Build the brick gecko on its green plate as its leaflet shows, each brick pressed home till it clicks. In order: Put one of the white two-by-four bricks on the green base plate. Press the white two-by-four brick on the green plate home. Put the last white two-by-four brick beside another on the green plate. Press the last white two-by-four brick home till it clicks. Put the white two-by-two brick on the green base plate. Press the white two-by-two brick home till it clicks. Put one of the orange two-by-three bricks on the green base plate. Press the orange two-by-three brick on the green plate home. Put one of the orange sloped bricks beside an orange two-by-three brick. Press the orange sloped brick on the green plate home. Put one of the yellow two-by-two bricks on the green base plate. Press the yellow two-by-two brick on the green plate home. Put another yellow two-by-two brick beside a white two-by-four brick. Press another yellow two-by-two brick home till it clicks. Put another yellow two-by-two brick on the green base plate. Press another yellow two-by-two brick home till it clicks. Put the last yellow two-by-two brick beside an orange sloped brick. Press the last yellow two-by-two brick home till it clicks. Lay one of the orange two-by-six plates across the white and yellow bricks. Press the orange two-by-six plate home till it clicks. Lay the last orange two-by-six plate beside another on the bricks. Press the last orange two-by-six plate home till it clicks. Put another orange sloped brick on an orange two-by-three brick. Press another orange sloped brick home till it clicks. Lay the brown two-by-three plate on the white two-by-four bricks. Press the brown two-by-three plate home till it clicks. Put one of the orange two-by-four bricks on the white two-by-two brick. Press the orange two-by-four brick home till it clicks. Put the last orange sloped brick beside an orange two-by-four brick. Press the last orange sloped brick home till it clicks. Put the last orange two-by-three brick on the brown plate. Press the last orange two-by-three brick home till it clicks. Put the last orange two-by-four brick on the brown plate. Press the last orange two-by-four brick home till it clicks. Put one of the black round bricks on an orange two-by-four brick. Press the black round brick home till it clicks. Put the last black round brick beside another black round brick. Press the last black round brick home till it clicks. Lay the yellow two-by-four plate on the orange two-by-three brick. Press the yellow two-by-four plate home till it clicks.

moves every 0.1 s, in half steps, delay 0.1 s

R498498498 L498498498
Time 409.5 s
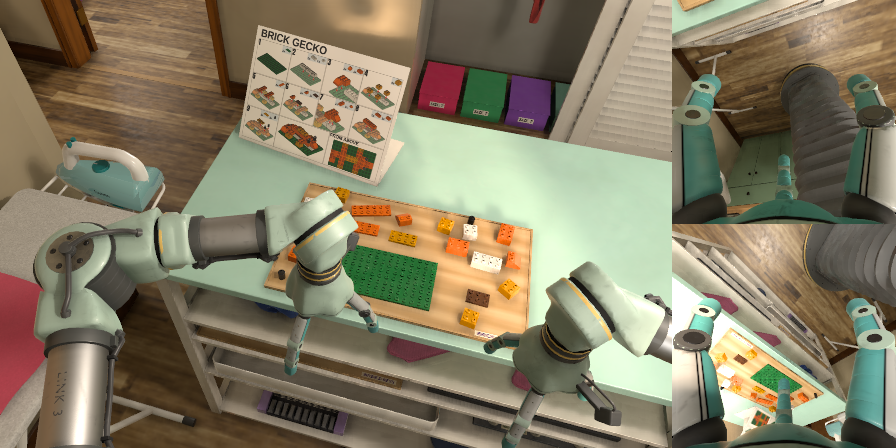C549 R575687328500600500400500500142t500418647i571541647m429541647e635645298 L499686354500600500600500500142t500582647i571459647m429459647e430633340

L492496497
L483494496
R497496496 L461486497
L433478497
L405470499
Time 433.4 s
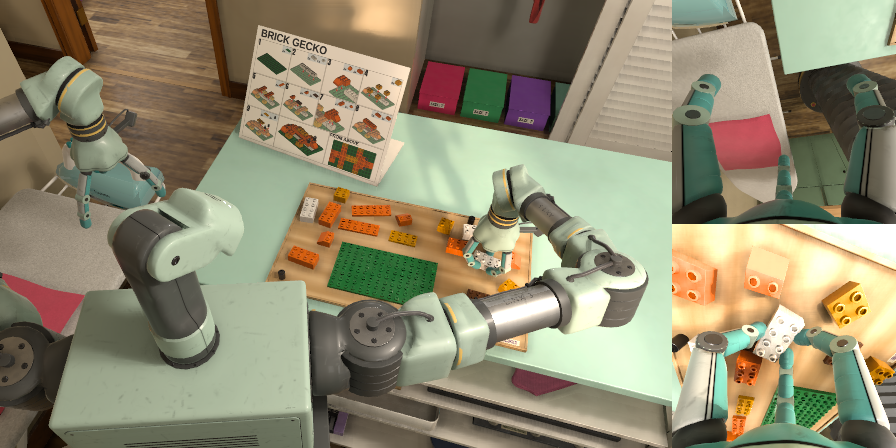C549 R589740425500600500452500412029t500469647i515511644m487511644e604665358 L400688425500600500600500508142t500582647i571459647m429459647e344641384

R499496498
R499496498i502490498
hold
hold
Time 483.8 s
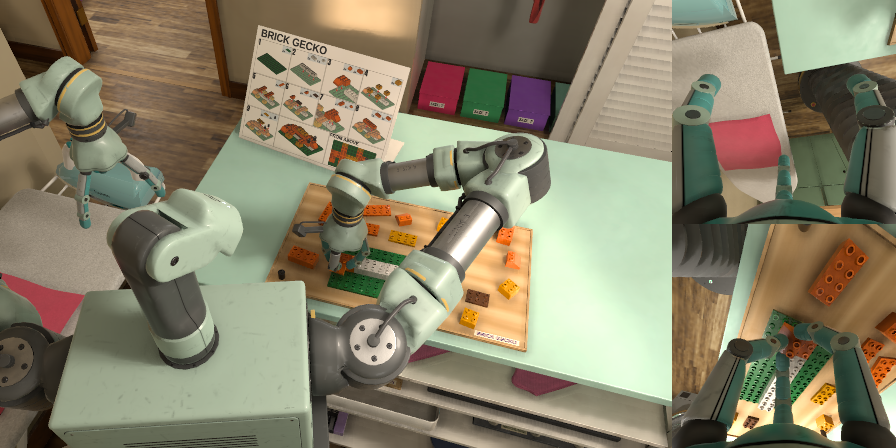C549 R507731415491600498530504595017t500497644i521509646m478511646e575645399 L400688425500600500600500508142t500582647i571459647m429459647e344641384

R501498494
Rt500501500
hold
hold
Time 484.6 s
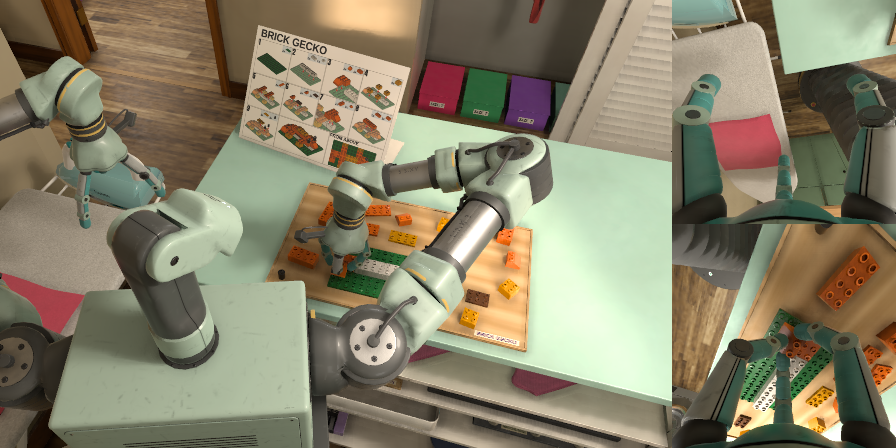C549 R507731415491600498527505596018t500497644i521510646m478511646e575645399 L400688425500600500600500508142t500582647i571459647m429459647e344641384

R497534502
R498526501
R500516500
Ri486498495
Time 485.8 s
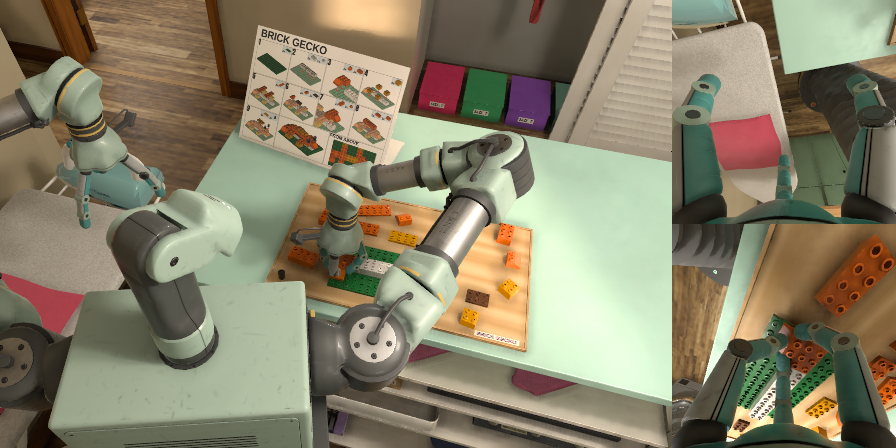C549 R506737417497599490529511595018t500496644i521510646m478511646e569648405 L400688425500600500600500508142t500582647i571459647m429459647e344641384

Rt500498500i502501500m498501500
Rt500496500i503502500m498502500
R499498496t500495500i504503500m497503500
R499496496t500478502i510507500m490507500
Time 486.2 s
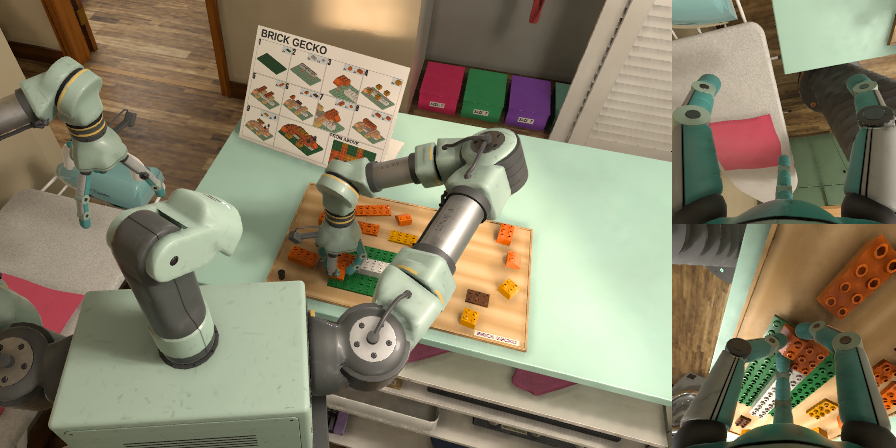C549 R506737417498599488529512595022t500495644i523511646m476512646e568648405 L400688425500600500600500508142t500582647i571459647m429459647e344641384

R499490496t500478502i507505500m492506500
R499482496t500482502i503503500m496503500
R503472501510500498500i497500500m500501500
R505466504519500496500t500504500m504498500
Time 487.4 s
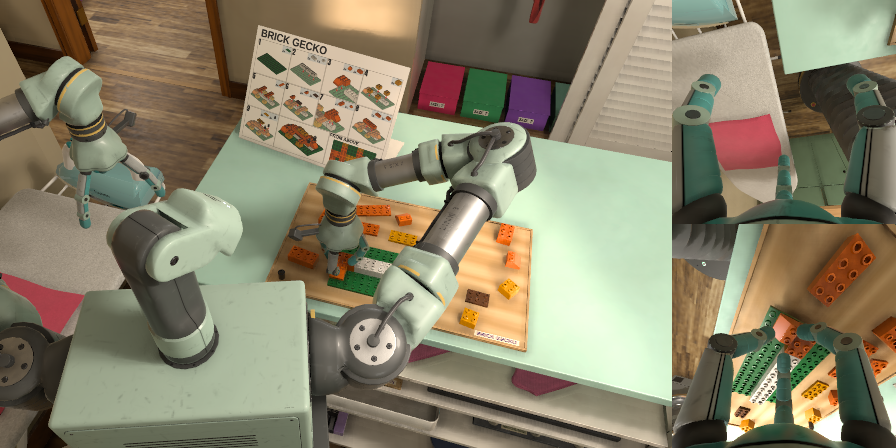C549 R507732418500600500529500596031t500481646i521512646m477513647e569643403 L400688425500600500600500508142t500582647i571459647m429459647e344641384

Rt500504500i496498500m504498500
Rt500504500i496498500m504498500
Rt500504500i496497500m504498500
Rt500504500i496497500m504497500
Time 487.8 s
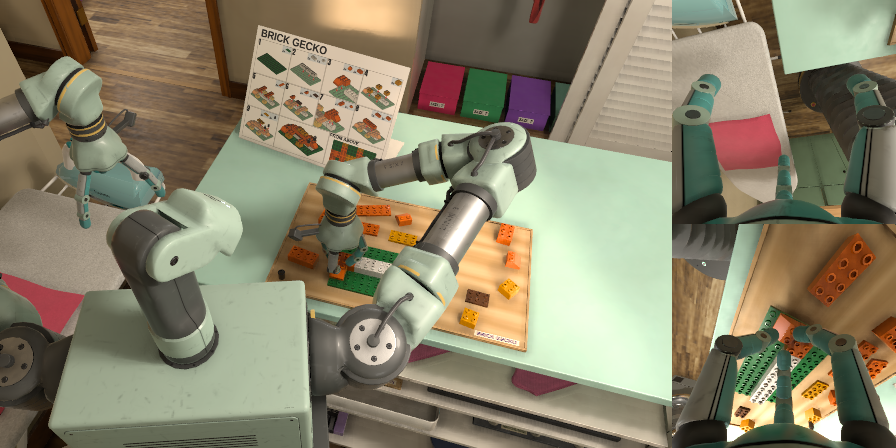C549 R507732418500600500529500596021t500486646i517510646m481511647e569643403 L400688425500600500600500508142t500582647i571459647m429459647e344641384

Rt500504500i496497500m504497500
Rt500504500i496498500m504497500
Rt500504500i496498500m505498500
Rt500504500i496498500m505498500
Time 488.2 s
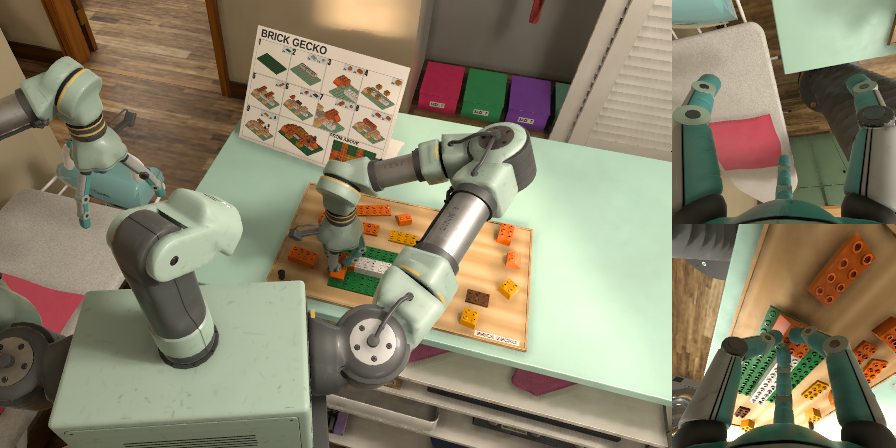C549 R507732418500600500529500596010t500491646i512507647m486508647e569643403 L400688425500600500600500508142t500582647i571459647m429459647e344641384

Rt500504500i496497500m505498500
Rt500504500i496497500m505497500
R500504500i495497500m505497500
R500510500502500499500t500502500i495497500m505497500
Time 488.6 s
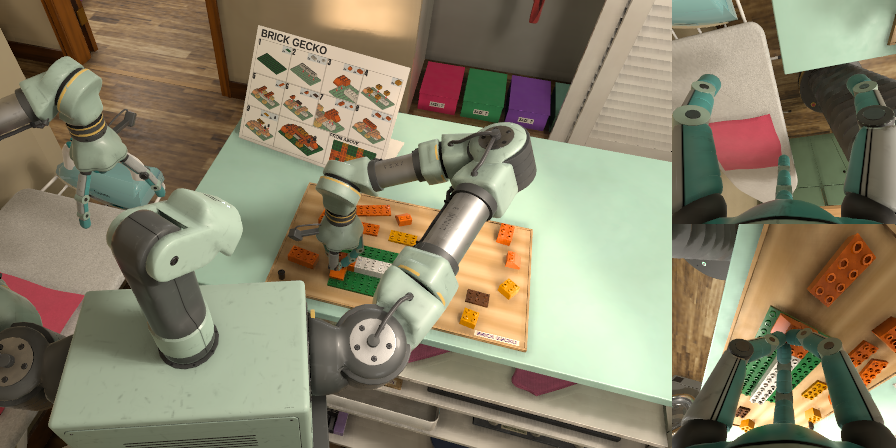C549 R507732418500600500529500596002t500494647i509505647m490506647e569643403 L400688425500600500600500508142t500582647i571459647m429459647e344641384

R500518500t500501499i497498499
R500524500t500505497i493496496m506496496
R501528497t500506497
R501530497
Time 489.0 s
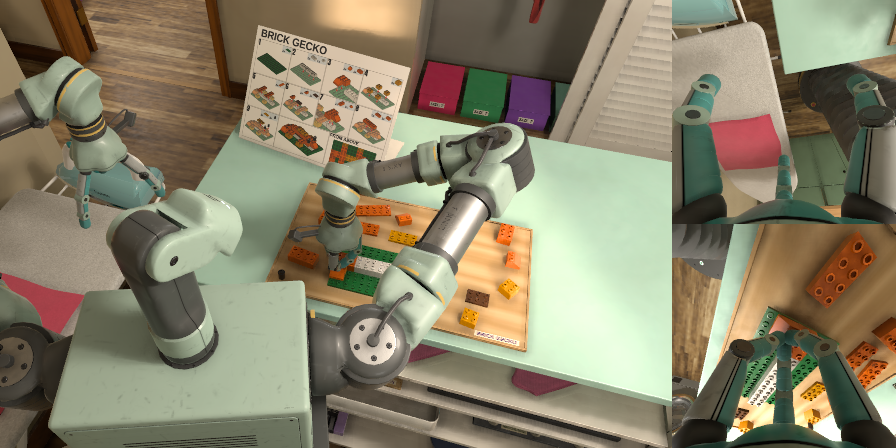C549 R507734419500600501529499596000t500494647i507504647m493504647e569645404 L400688425500600500600500508142t500582647i571459647m429459647e344641384

R502526496
hold
R507524495t500505498
Ri497498499
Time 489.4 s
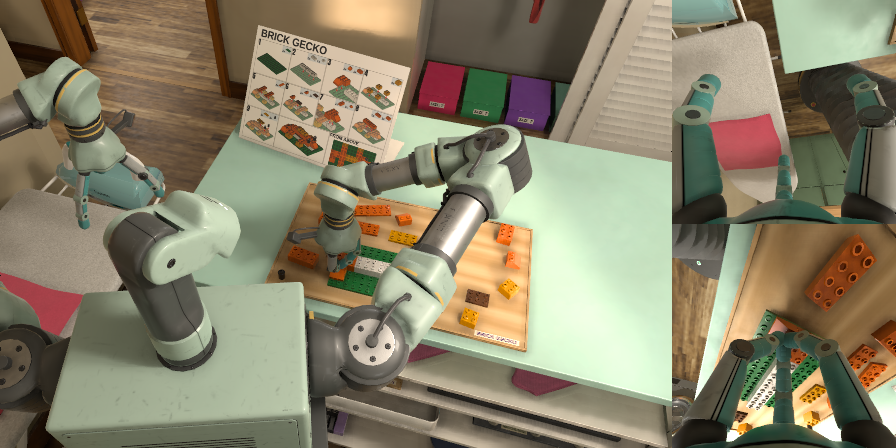C549 R506735419500600502529498596000t500493647i505503645m493503646e568645404 L399688425500600500600500508142t500582647i571459647m429459647e344641384

Rm505498498
Rt500505497
R505522494m504498498
R505510494t500504498i497499500
R505496494t500504498
R507480495
R504468499497502499500i497499499
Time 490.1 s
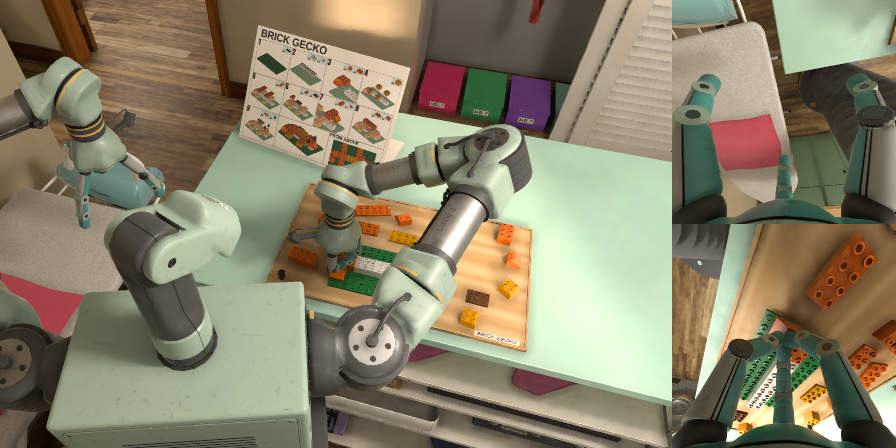C549 R507734419500600501529499596000t500493647i506504646m493504646e569645404 L399688425500600500600500508142t500582647i571459647m429459647e344641385

R503468522500520500500
R503476549500542500500t500503498m504497498
R503486595500578500500t500497499i502502499m499500499
R506494635500608500500t500484501i513508501m488507501
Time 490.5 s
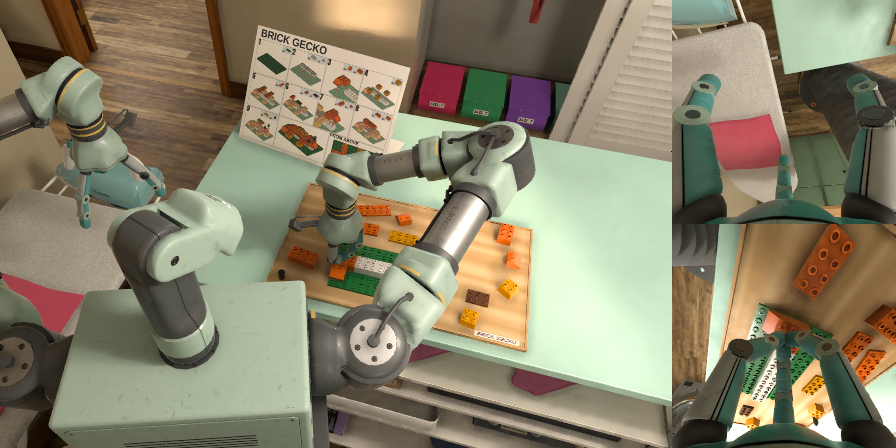C549 R507730423500600500541500591000t500493647i506505646m492504646e569643403 L400688425500600500600500508142t500582647i571459647m429459647e344641384

R509496664500630500500t500479500i521513501m480511501
R510498676501642502500t500477500i520511501m481511501e437528546
R510502678503644501500t500486499i513507500
R509506674503644501500
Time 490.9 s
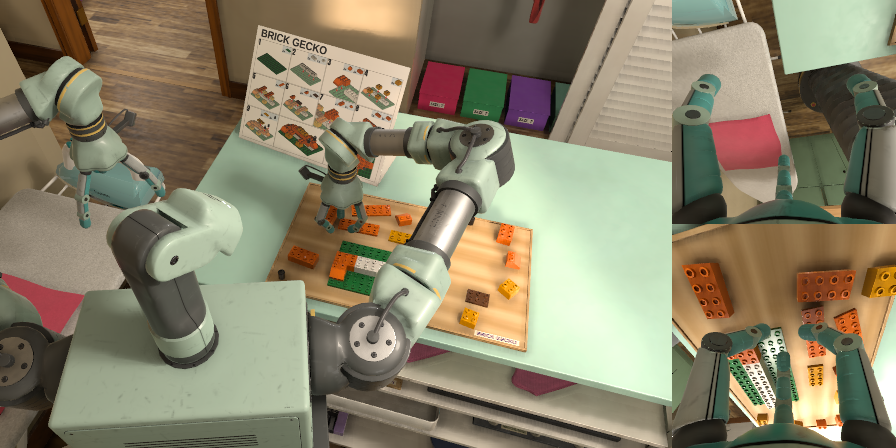C549 R508730452500600499593500536045t500469647i526516647m474514647e560647410 L400688425500600500600500508142t500582647i571459647m429459647e344641384

R508506658503630501500t500499500i502500500
R507504636503612501500
R506500596503580501500i500499500
R503498557502548499500m501500500
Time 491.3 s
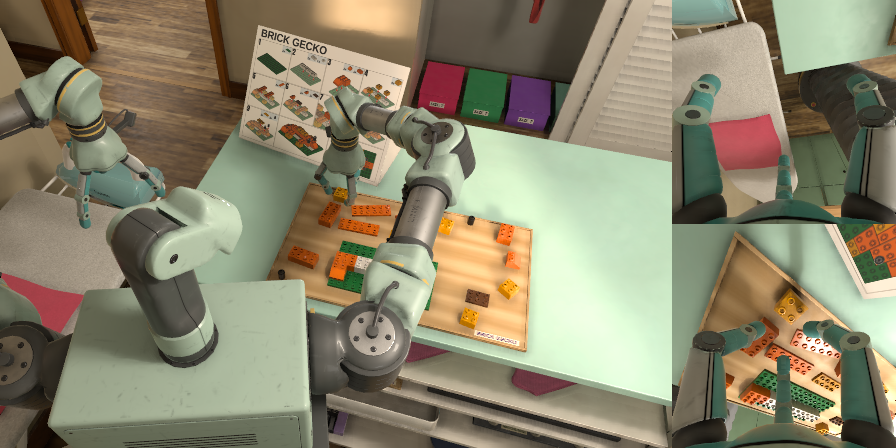C549 R509732473500600499598500479049t500468647i528517647m472515647e550652416 L400688425500600500600500508142t500582647i571459647m429459647e343641384

Rt500501500i499499500
hold
hold
hold
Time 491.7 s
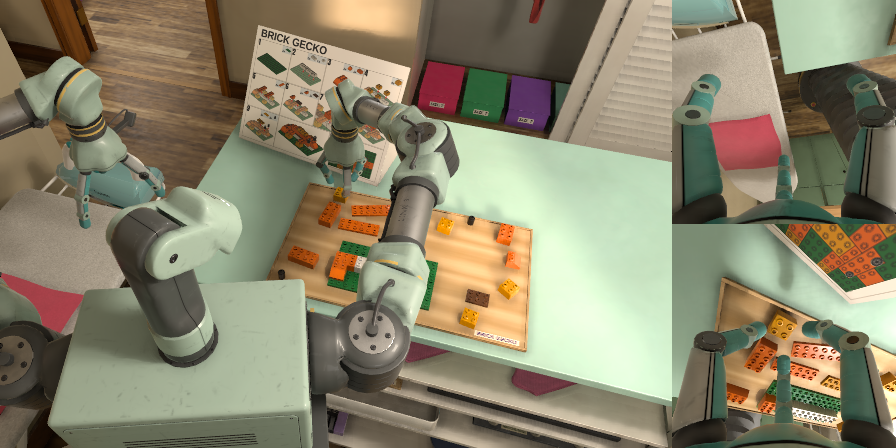C549 R510731478500600500594500465047t500469647i527516647m473515647e544654418 L400688425500600500600500508142t500582647i571459647m429459647e343641384

hold
R501508497t500501500i498499499m503499499
R499518496503502501500t500506498i492496497m508496497
R499534496t500502499i497498499m504498499
R499544496t500506499i493496498m507496498
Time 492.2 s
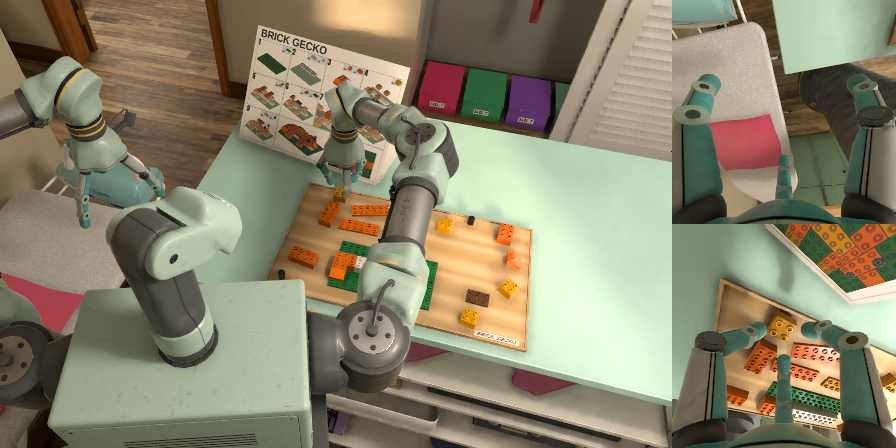C549 R509733478500600500593500465043t500470646i525515646m475514646e544655418 L399688425500600500600500508142t500582647i571459647m429459647e343641384

R499540496500500500500t500502501i499499501m501499501
R501528497m502499501
Rt500502501i499499502m501499502
Rt500504501i502502501m498502501
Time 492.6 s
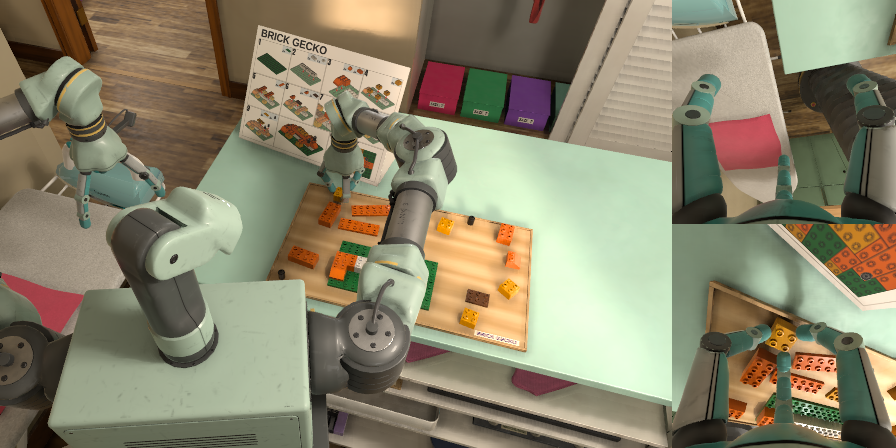C549 R509739478500600500593500464035t500474646i523512646m478512646e543659419 L400688425500600500600500508142t500582647i571459647m429459647e343641384

hold
Rt500503499i494498498m506497498
Rt500507496i487493495m514492494
Rt500511494i481489492m520489491
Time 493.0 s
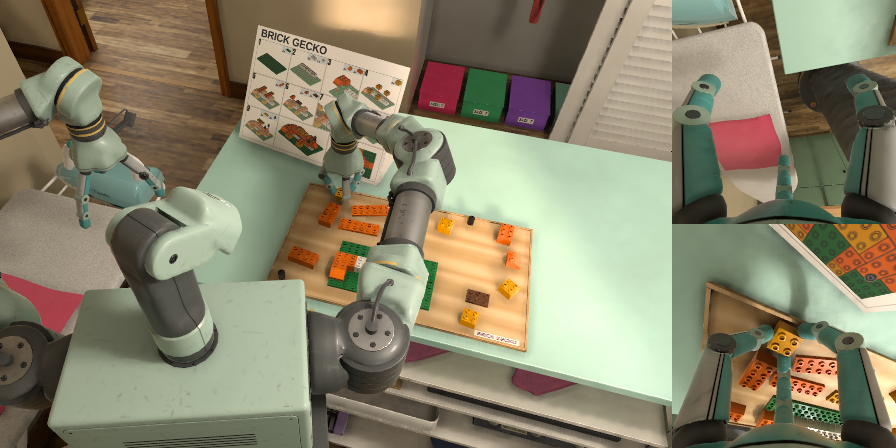C549 R509740478500600500593500464034t500478647i523513646m477513647e543659419 L399688425500600500600500508142t500582647i571459647m429459647e343641384

Rt500512494
Rt500511495i483492492
hold
R499496496
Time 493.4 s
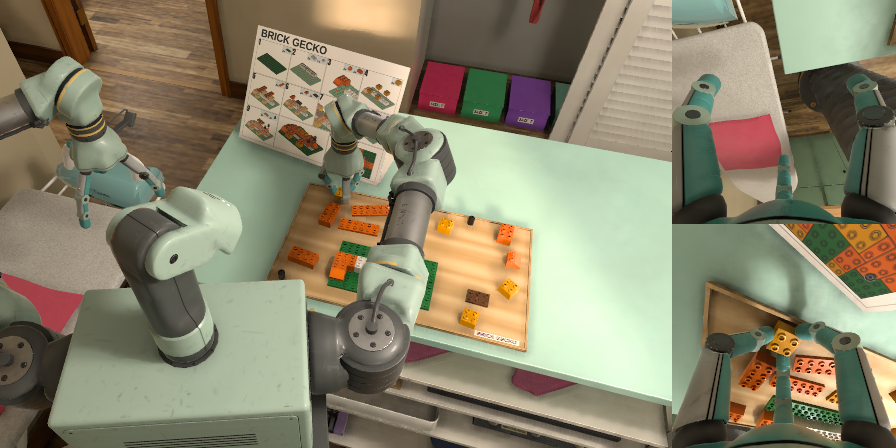C549 R509740478500600500593500464030t500479645i521511646m479511646e543659419 L400688425500600500600500508142t500582647i571459647m429459647e343641384

Rt500510496
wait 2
R505476487500510500500
R511454470499526503500
R524436437498558504500
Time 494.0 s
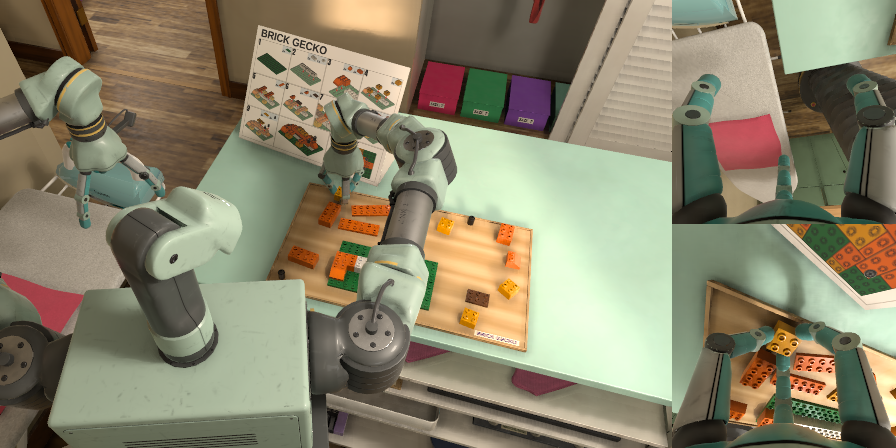C549 R510737477500600500592500460030t500479645i521511646m479511646e545658418 L399688425500600500600500508142t500582647i571459647m429459647e343641384

R535432403495590506500
R544448377493616507500
R549470364489632508500
R552494354486640507500
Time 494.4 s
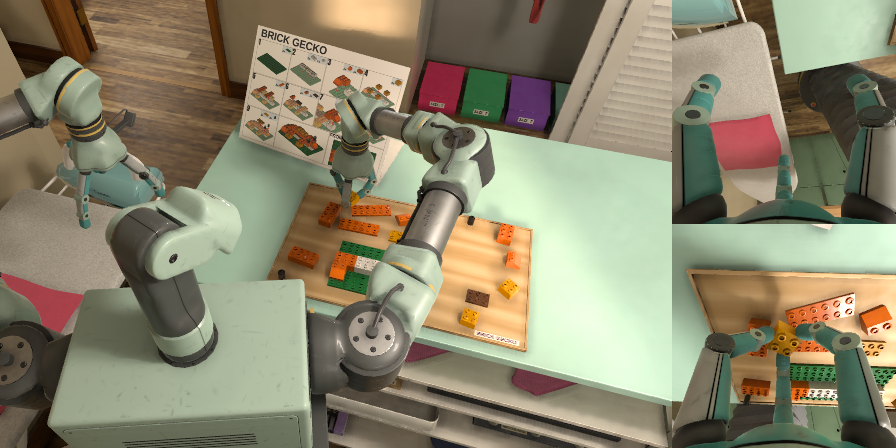C549 R516729461496600499558501419030t500479645i521511646m479511646e563651409 L400688425500600500600500508142t500582647i571459647m429459647e343641384

R552508354485642506500
R547512368483630504500
R539508388485610503500
R526502421490576502500
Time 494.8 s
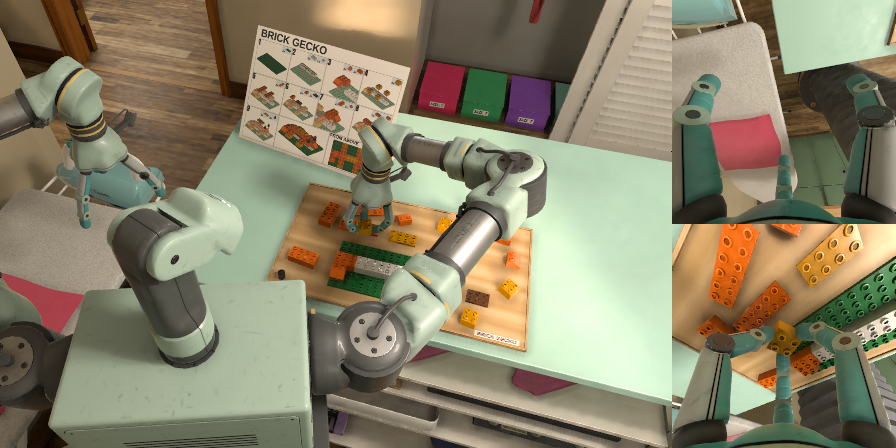C549 R523731440491599496492495400030t500479645i521511646m479511646e580655397 L400688425500600500600500508142t500582647i571459647m429459647e343641384

R514498454494544502500
hold
hold
R501498497497502499500
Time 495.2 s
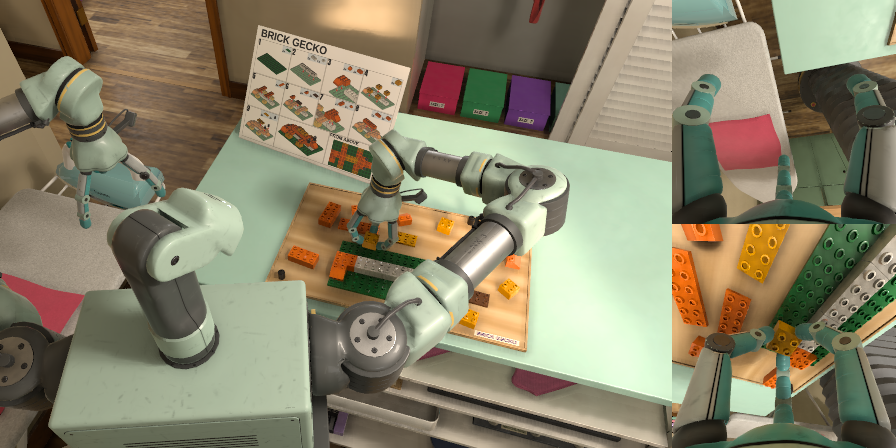C549 R525731434489599495473492404030t500479645i521511646m479511646e584656393 L400688425500600500600500508142t500582647i571459647m429459647e344641384

hold
hold
hold
R493508500496500491500t500509496i482492491
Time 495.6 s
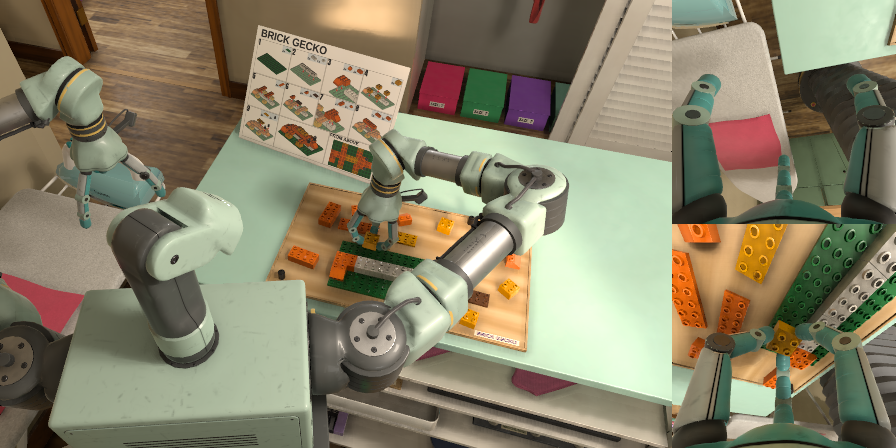C549 R525731434489599494473491404030t500479645i521511646m479511646e583656393 L400688425500600500600500508142t500582647i571459647m429459647e344641384

R490518502492498481500
R485526506489498474500e436492562
R485528506488498472500e430492564
R489524505491500477500e444498549
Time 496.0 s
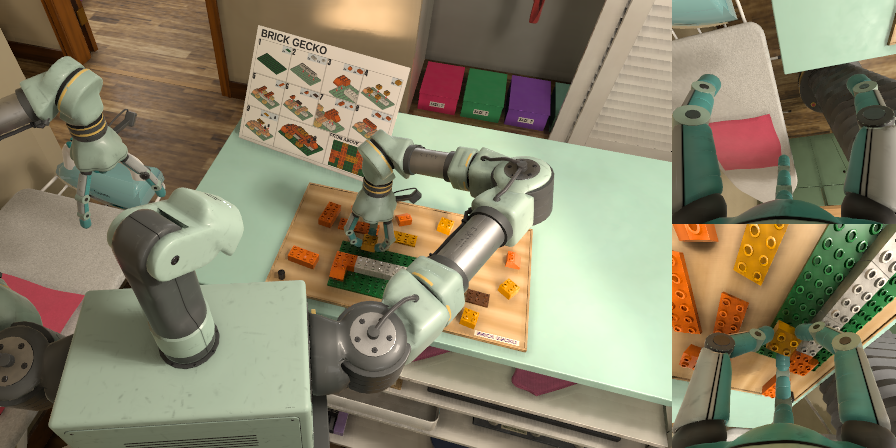C549 R524734435499599490473490404030t500479645i521511646m479510646e579655397 L400688425500600500600500508142t500582647i571459647m429459647e344641384

R494520502e465502530
R499514498
hold
R503502493
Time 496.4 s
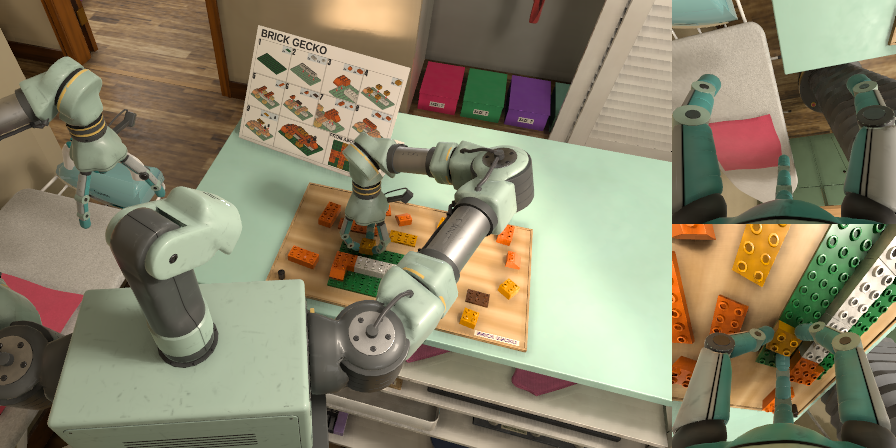C549 R523737436506599487472489405030t500479645i521511646m479510646e572655403 L400688425500600500600500508142t500582647i571459647m429459647e343641384

R505500489501500502500
R505500487505500504500
R505500489512500506500m519493491
R503500491517500510500
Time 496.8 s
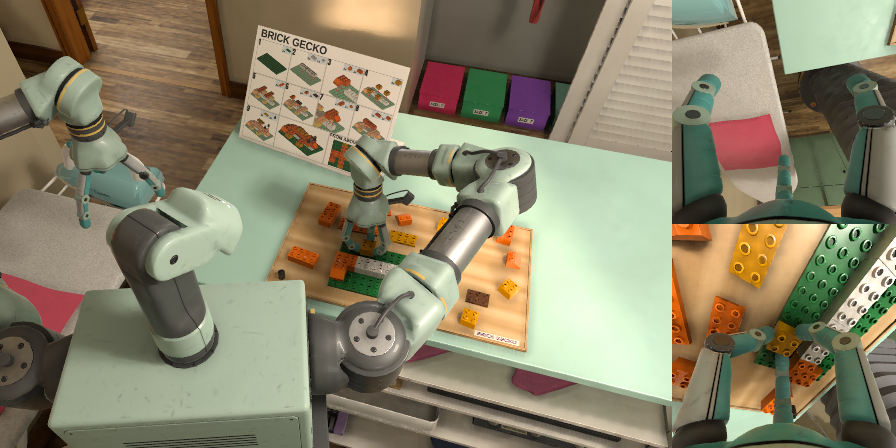C549 R524738435505599489472491404029t500479645i521511646m479509646e575655401 L399688425500600500600500508142t500582647i571459647m429459647e344641384

R503500493518500512500t500506498i487494494m515495494
R501500494513500508500t500502499i495498498m505498498
R501500497508500504500t500499500i500501500m499500500
Rt500498500i501501500m498501500
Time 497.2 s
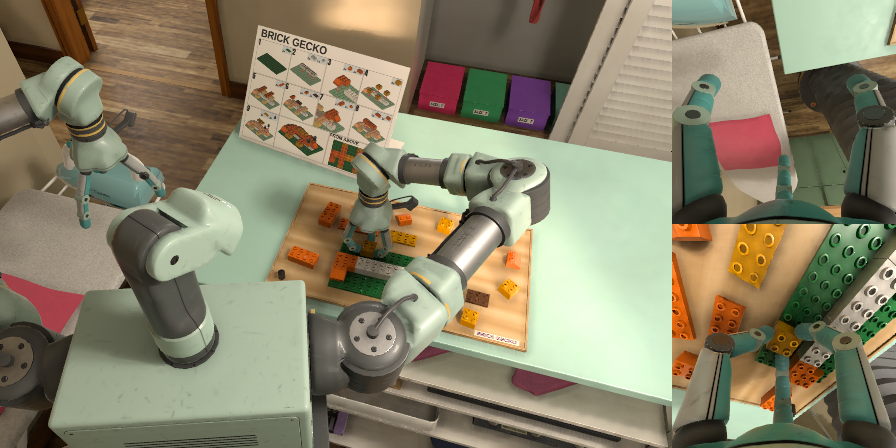C549 R524738434500600497472497404031t500478645i522511646m478510646e579656398 L400688425500600500600500508142t500582647i571459647m429459647e344641384

Rt500497500i502502500m497502500
Rt500497500i503502500m497502500
hold
Rt500498500m498502500
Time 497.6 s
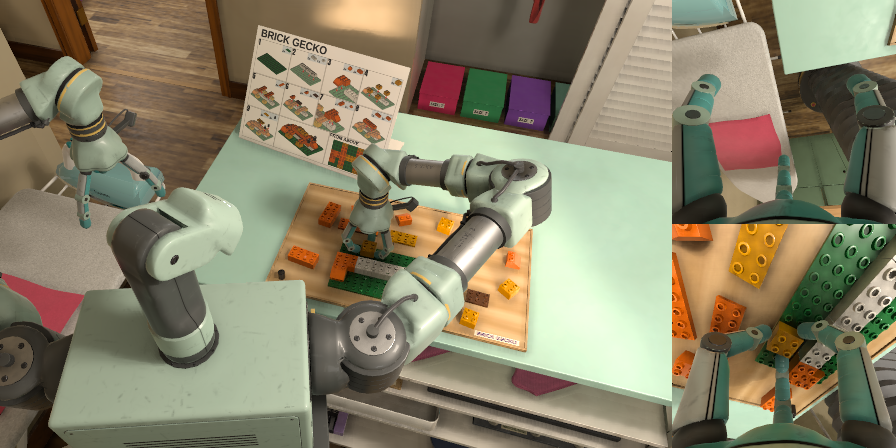C549 R524738434500600497472498404038t500474645i525513646m475511646e579657397 L400688425500600500600500508142t500582647i571459647m429459647e344641384

R501494497t500497500i500501500m499502500
R499488498t500497501m500502501
R498480497i500501501m500502501
R495468493503500501500t500498501m500502500
R493462490504500499500t500503501i497499501m505499500
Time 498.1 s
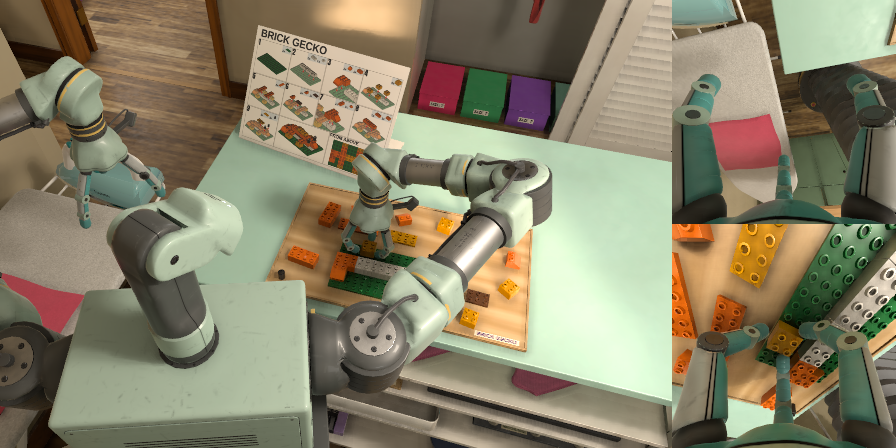C549 R524737434500600498472498404042t500471646i525514646m474514647e579656397 L400688425500600500600500508142t500582647i571459647m429459647e344641384

R493466490t500505500i495498500m505498500
R495476493504500499500
Rt500506500i495497500m505497500
Rt500505500i495497500m505497500
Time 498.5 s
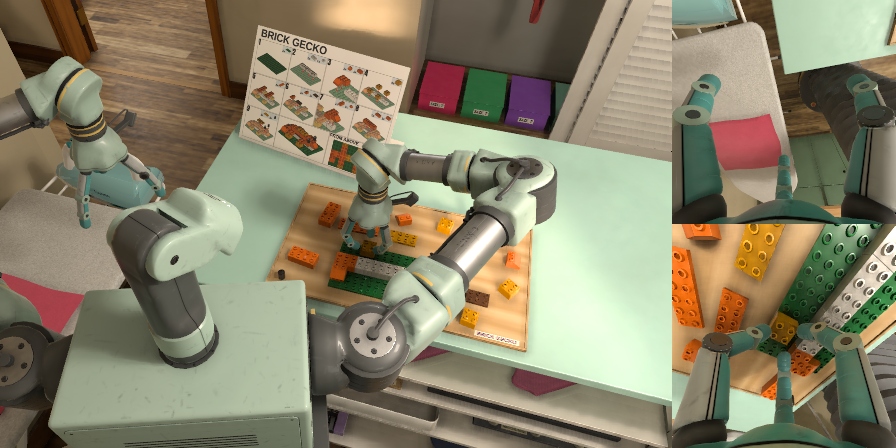C549 R523732433500600500472500404034t500475647i522513647m478513647e580654396 L400688425500600500600500508142t500582647i571459647m429459647e344641384

Rt500505500i495497500m505497500
Rt500505500i495497500m505497500
Rt500505500i495497500m505497500
Rt500505500i495497500m505497500
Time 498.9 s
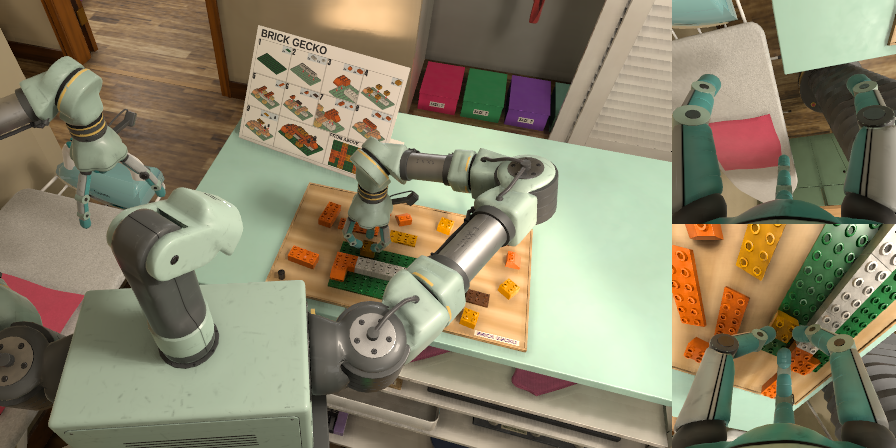C549 R523732433500600500472500404022t500481647i517509647m484510647e580654396 L400688425500600500600500508142t500582647i571459647m429459647e344641384

Rt500505500i495497500m505497500
Rt500505500i495497500m505497500
Rt500505500i495497500m505497500
Rt500505500i495497499m506497499
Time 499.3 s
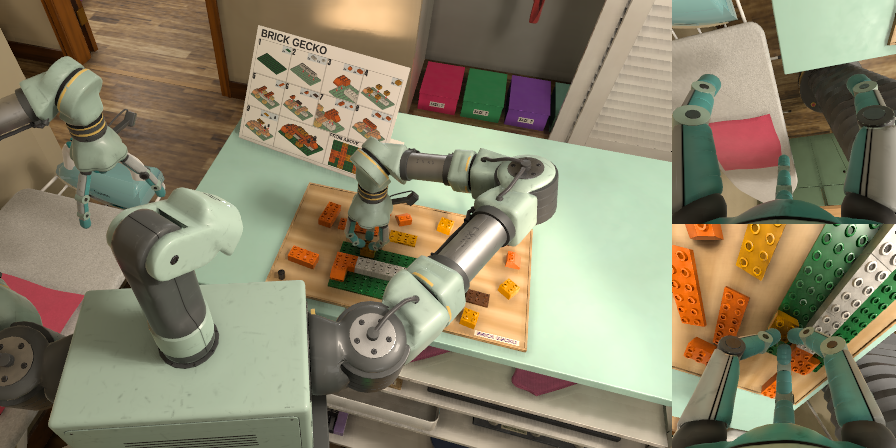C549 R523732433500600500472500404009t500487647i511506647m489506647e580654396 L400688425500600500600500508142t500582647i571459647m429459647e344641384

Rt500505500i494497499m506497499
Rt500505500
R502502496t500504498i494497497m506496497
R504508495498500501500t500505498i494496497m507496497
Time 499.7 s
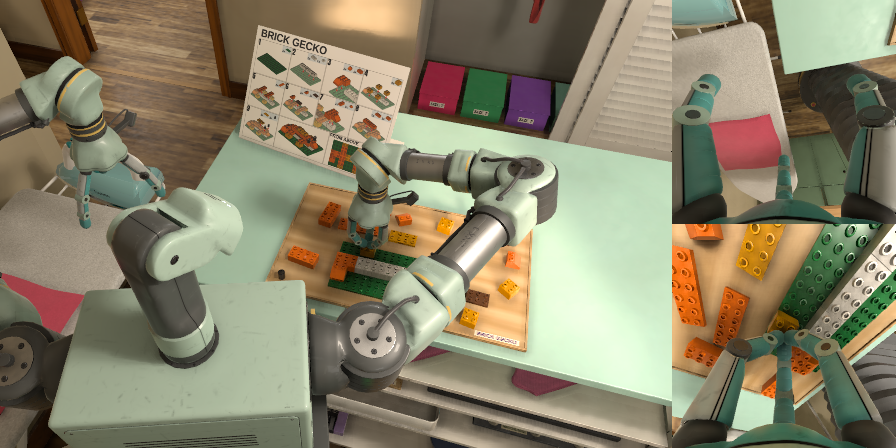C549 R523732433500600500472500404000t500492648i507504648m493504648e580654396 L400688425500600500600500508142t500582647i571459647m429459647e344641384

R504516495t500505497m507496496
R504520495t500505498i494496497
R502522496t500506497i492496496m507495496
R502524499t500515492i481489487m519489487
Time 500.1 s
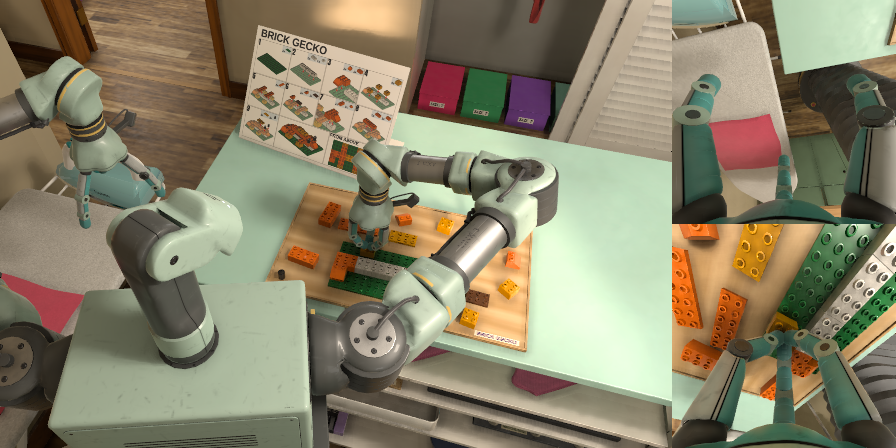C549 R523733433500600500472500404000t500493647i507503647m494504647e580654396 L400688425500600500600500508142t500582647i571459647m429459647e344641384

R502522499t500524484i471484476m529484476
Rt500526482i469483472m531482472
Ri469483473m530482474
hold
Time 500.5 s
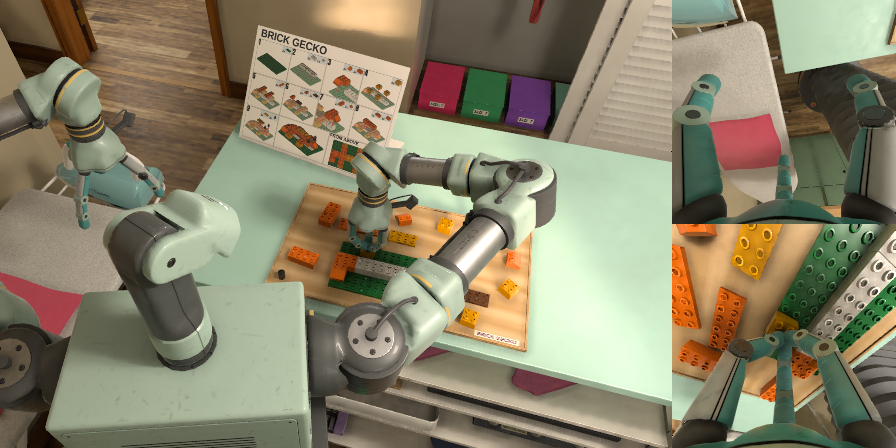C549 R523734433499600500472500404000t500494646i506502646m496503645e580655396 L399688425500600500600500508142t500582647i571459647m429459647e344641384

hold
R507504495
R508492497
R508478497
R512468499t500522485i472485477m527484477
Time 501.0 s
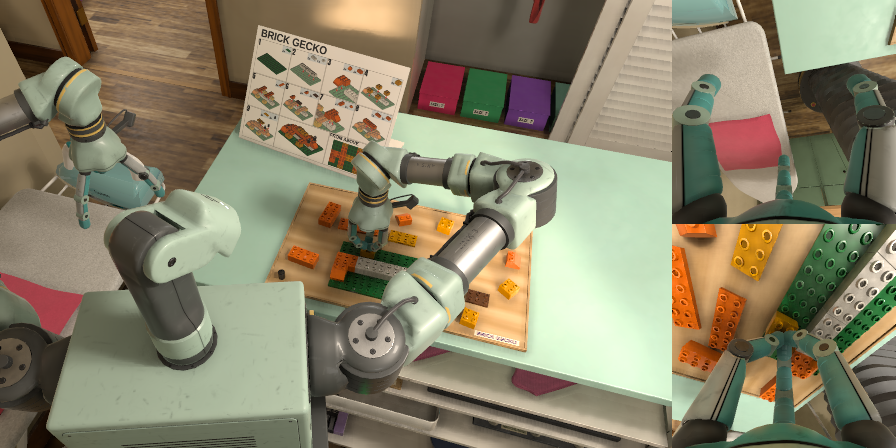C549 R523734433500600500472499404000t500494646i506502646m495503646e580655396 L399688425500600500600500508142t500582647i571459647m429459647e344641385

R532468512500504500500t500516490i479488485m521488485
R563476524502506499500t500512492i484491488m516491488
R603488543500510500500t500503495i493496493m507496493
R636496556500512500500t500486499i511506499m489506499e531498464
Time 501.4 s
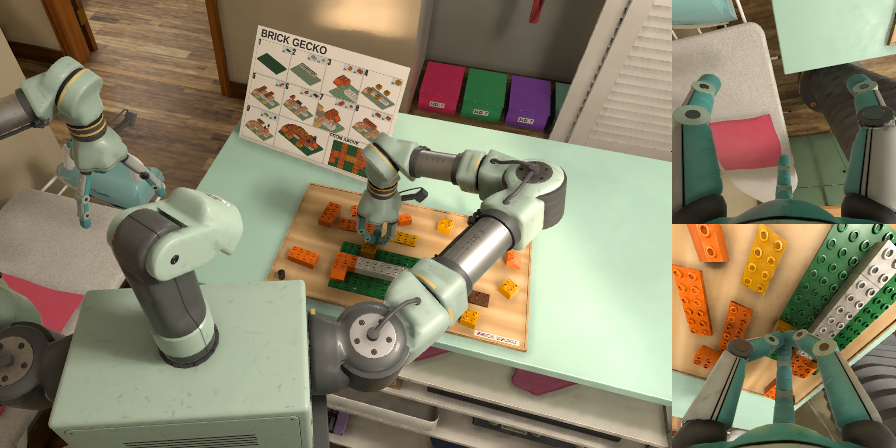C549 R531730436500600500470500405000t500492646i506502646m495503646e584653392 L400688425500600500600500508142t500582647i571459647m429459647e344641384

R658502566500514500500t500479500i523513501m477514501
R666506570500516500500i523513502m476514502
R661506566502516499500t500484501i516510501m483510502
R643504559502514499500
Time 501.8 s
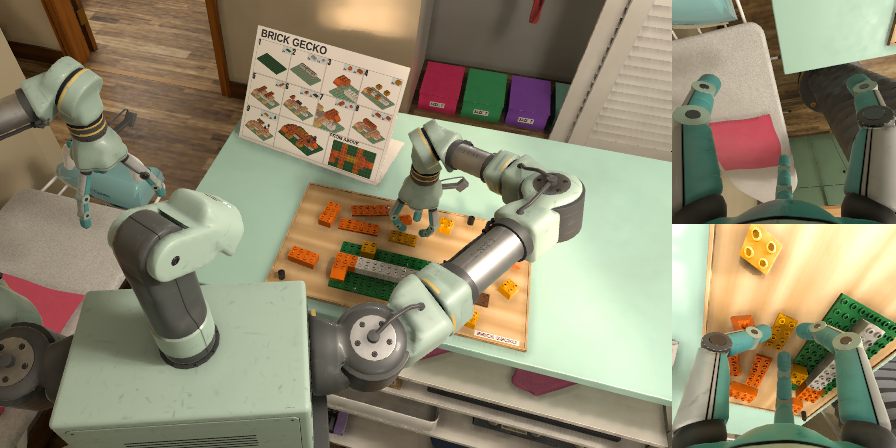C549 R556731448499600499462499407044t500472646i527514647m474515647e588654387 L400688425500600500600500508142t500582647i571459647m429459647e344641384

R606502541501510497500t500496500m498501500
R566500525i500501500
R532498512i499500500
hold
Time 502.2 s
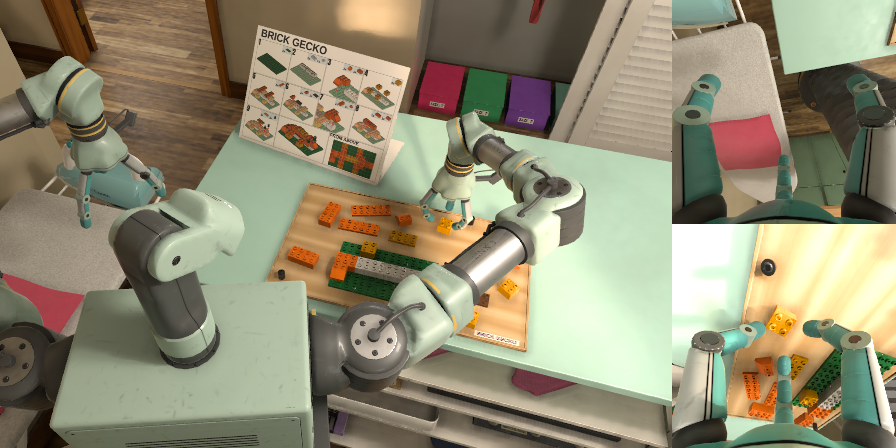C549 R570732453500600499458499409050t500467646i529516646m472517647e588655387 L400688425500600500600500508142t500582647i571459647m429459647e344641384

Rm501500500
Rt500501501m501499500
hold
Rt500501500i499500500
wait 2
R496498498
hold
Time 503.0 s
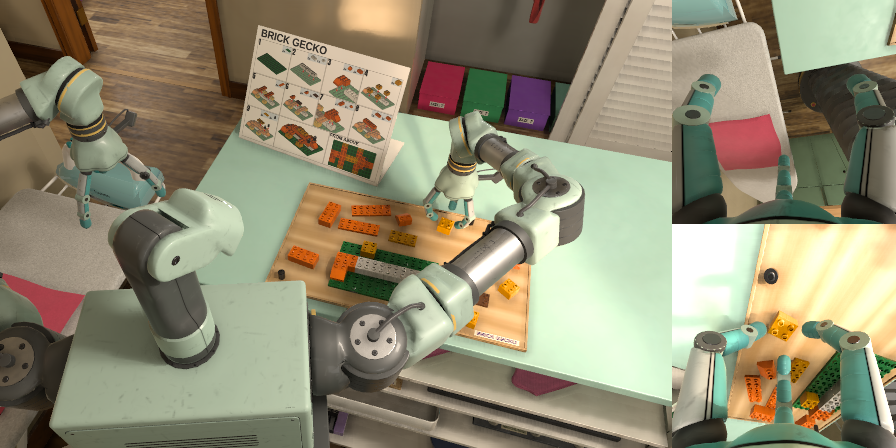C549 R570732454500600499458499409047t500469646i527516646m473516647e588655387 L400688425500600500600500508142t500582647i571459647m429459647e344641384

hold
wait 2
R498504497500504500500
R497516495503506501500
R497532495
